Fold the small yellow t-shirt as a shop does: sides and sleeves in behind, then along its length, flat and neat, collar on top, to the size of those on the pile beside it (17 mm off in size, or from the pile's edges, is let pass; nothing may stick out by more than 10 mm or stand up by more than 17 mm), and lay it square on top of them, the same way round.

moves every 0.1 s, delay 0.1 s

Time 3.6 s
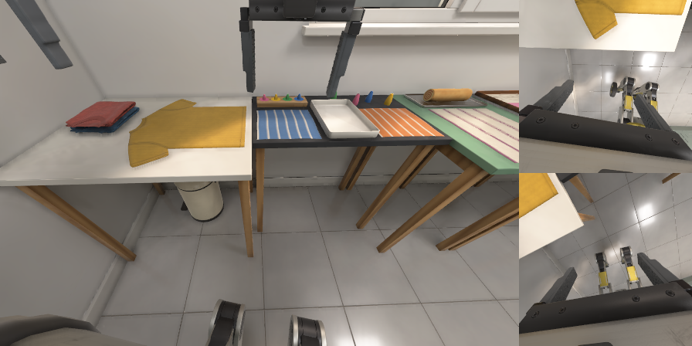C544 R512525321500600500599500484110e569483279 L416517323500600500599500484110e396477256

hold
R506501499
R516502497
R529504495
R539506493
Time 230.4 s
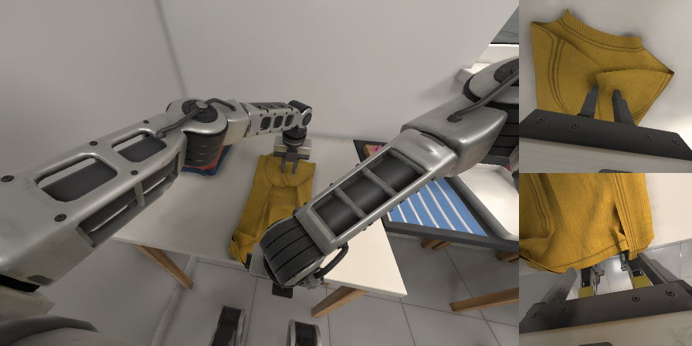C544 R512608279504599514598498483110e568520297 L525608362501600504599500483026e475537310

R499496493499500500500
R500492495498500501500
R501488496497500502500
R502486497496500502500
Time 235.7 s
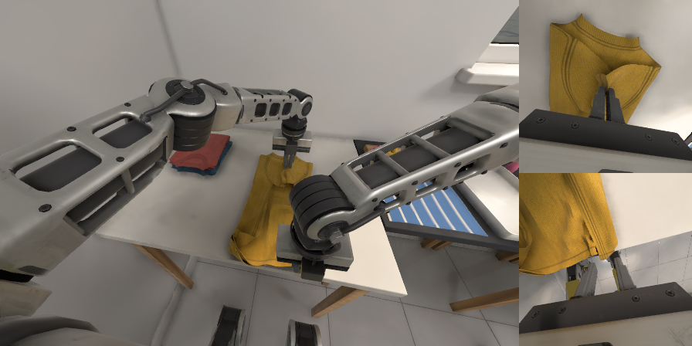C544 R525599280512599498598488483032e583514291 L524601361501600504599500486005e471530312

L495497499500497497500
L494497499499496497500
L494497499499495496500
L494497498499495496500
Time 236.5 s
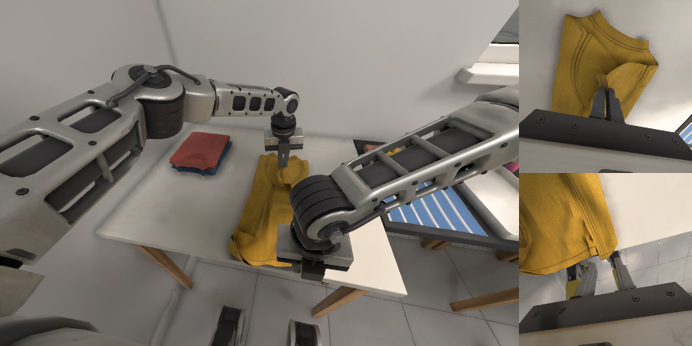C544 R525599280512599498598488483032e583514291 L519599360512599502599488499005e457527316

L494503498499496497500
L494504498498496497500
L495506498498496496500
L495506498499497497500
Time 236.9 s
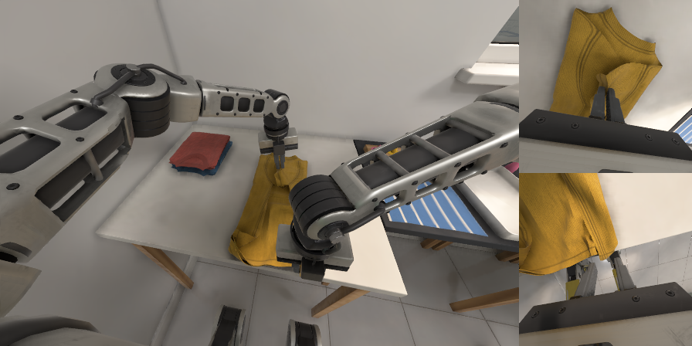C544 R525599280512599498598488483032e583514291 L517601359517599501598483505005e452528316

L496505499499497498500
L497504499499498498500
L499503499
L500501500500499499500
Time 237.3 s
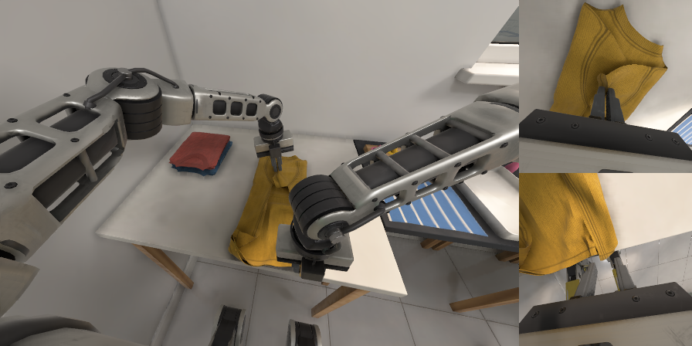C544 R525599280512599498598488483032e583514291 L515603359520598500598480509005e449529316

hold
hold
hold
R500503500 L499501500
R501506500500500501500 L498502500
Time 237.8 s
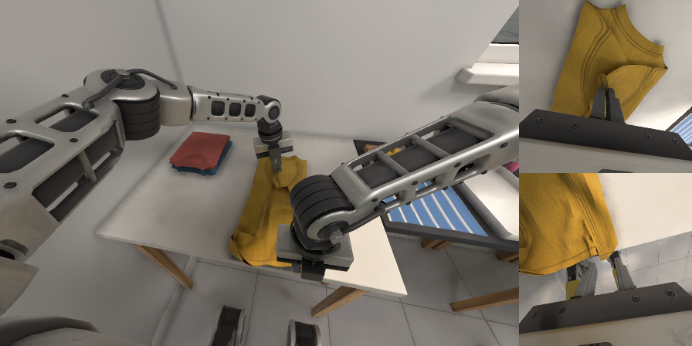C544 R525599280512599498598488483032e583514291 L515603359521598500597479509005e449529316

R501509500500500502500 L497504500
R501511499501500502500 L497504500e499499500
R501512499501500502500 L497504500500499500500e499498500
R501512500500500502500 L498504500
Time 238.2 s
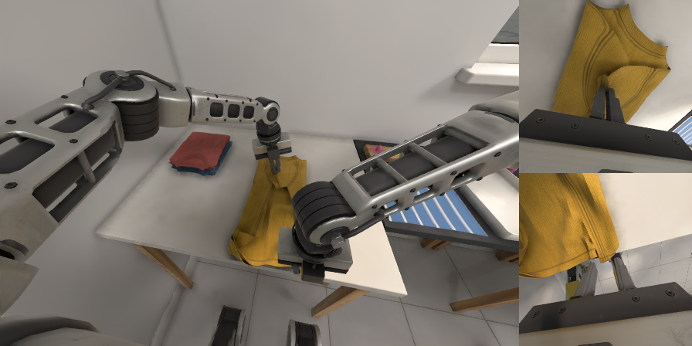C544 R525603280509600499598491483032e584517291 L514605359521598500597480510005e448529316

R501511500500500502500 L498504500
R501511500501500502500 L497504500
R501509500501500502500 L497504500500499500500
R501508500500500502500 L498503500
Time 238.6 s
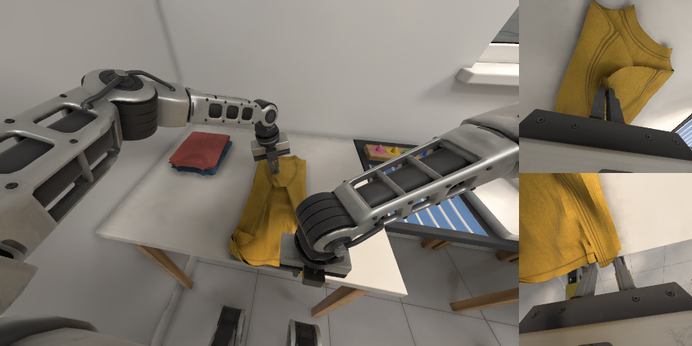C544 R525608280506600499598494483032e586520291 L513606359521598501597479510005e448529317

L499502500
hold
R500500500
hold
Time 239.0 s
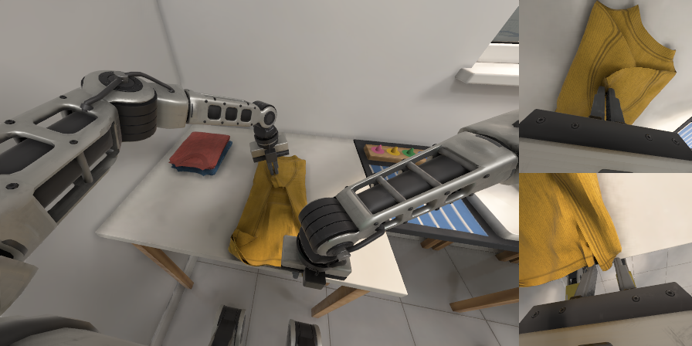C544 R526609280505600499598495483032e586521291 L513607359521598501597479511005e447529317

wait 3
R500500500500500500490 L498500500500500500517
R500500500500500500490 L497500500
R500500500500500500490 L496500500
R500500500500500500490 L496500500
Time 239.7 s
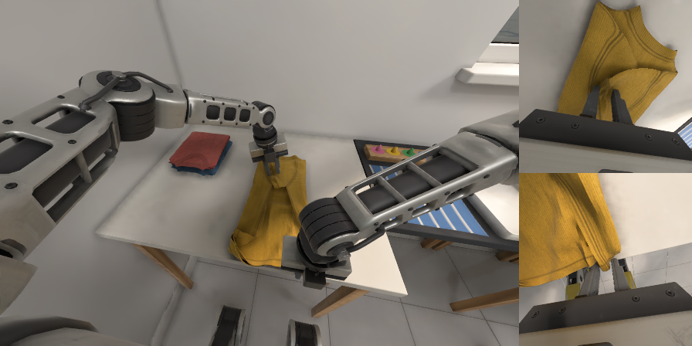C544 R526609280505600499598495483012e586521291 L512607359521598501597479511022e446529317

R500500500500500500504
hold
hold
hold
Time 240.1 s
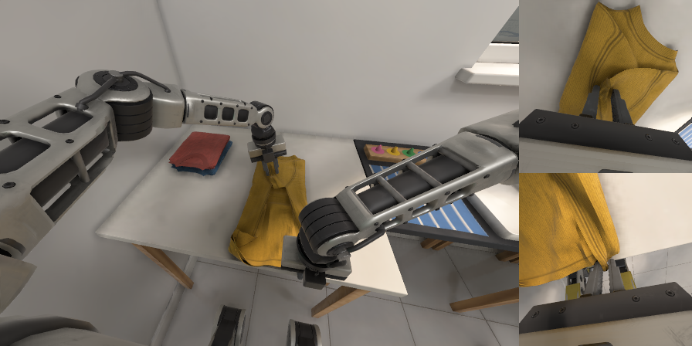C544 R526609280505600499598495483012e586521291 L511607359521598501597479511022e446529317

hold
hold
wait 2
R500500500500500500492 L499494500500501501510
R500500500500500500492 L497488500500501502500
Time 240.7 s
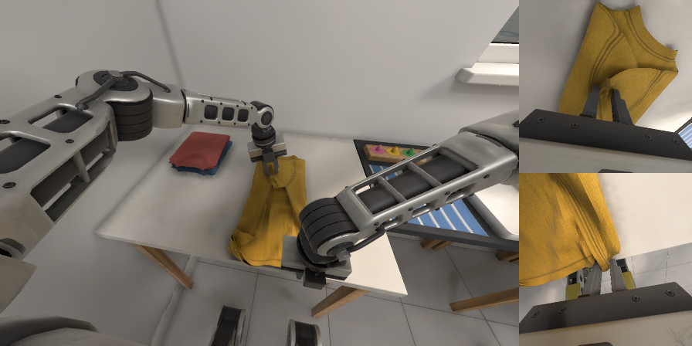C544 R526609280505600499598495483006e586521291 L511606359520598501597480511032e446529317

R500500500500500500495 L496485500500501503500
L496485499500502503500
L495483499500503503500
L493482498500503503500
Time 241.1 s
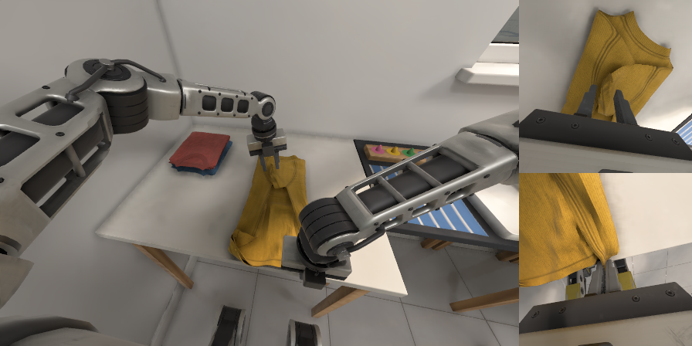C544 R526609280505600499598495483003e586521291 L509599358516599500598484508032e445525316

L492482496500503504500
L491482493500504505500e497481497
L489482489501505506500e495480497
L487482485500505507500e492482496
